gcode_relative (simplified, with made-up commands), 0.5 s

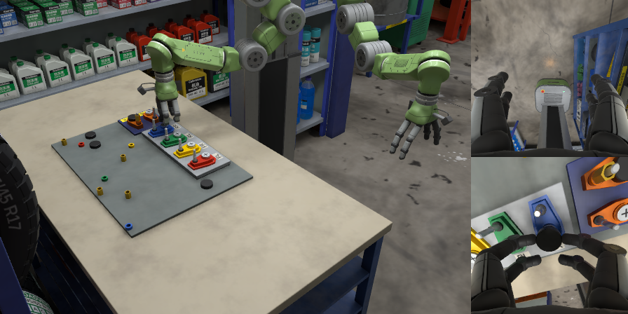R 34 -502 65, 0 0 -100, -98 19 0, 33, tips 18 -25 131, 18 24 131, -18 21 130, -18 -21 130. L 601 57 76, 0 0 -100, 0 -100 0, 126, tips 18 74 147, 18 -74 147, -18 -74 147, -18 74 147. Base. Camera 1335 -1005 826, -72 42 -55, 51 86 -1

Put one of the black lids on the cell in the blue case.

T1 G91 G1 X0.0 Y-0.4 Z-5.8 A0.0 B0.0 C0.0 S17.1
T1 M100 (index) 0.0 -2.4 -0.1
T1 M100 (middle) 0.0 -1.5 -1.2
T1 M100 (ring) 0.0 1.5 -1.3
T2 G91 G1 X0.0 Y-0.4 Z0.1
